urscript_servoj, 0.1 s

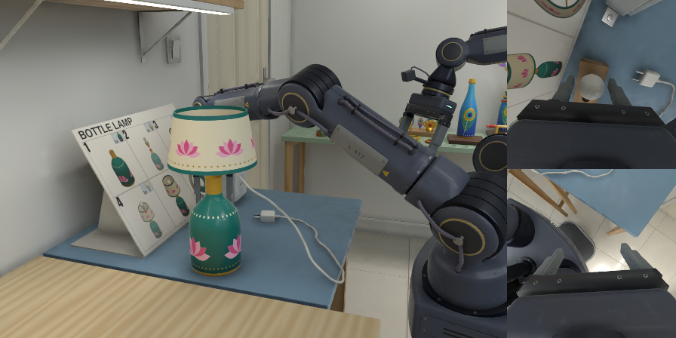R joints 15 -29 32 131 10 64 136, 248 -126 195, 21 29 -93, 79 -61 0, 110. L joints -8 60 2 45 -22 79 142, 650 144 61, 0 0 -100, -79 -61 0, 64. Torso joints 399. Camera -24 948 440, 54 -79 -28, -83 -56 -1
servoj([0.2677, -0.5133, 0.5564, 2.2818, 0.1772, 1.1108, 2.3779]) # right
rq_move(0) # right
servoj([-0.1462, 1.0494, 0.0315, 0.7818, -0.3803, 1.3791, 2.4769]) # left
rq_move(107) # left
set_torso([0.399])

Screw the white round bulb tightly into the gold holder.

servoj([-0.1463, 1.0527, 0.0314, 0.7750, -0.3796, 1.3856, 2.4755]) # left
rq_move(199) # left
